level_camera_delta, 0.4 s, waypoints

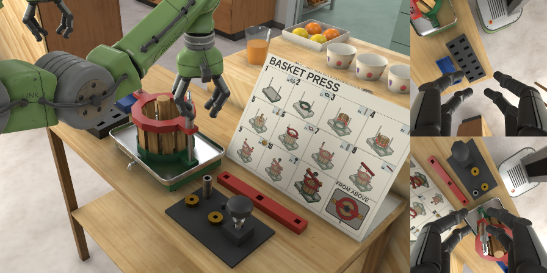R -9 485 780, 0 100 1, -98 0 -20, 32, tips 18 -26 146, 18 23 146, -18 21 146, -18 -22 146. L -414 439 1098, 0 100 0, -95 0 -32, 53, tips 18 34 147, 18 -34 147, -18 -18 147, -18 19 147. Base. Camera 728, 0 58 81, 100 -1 0

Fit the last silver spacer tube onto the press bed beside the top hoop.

R518585458500514501504t500500500i500504500m500505502r500495501 L500500500500500500501i500499500m500500500r500500500 B500500500
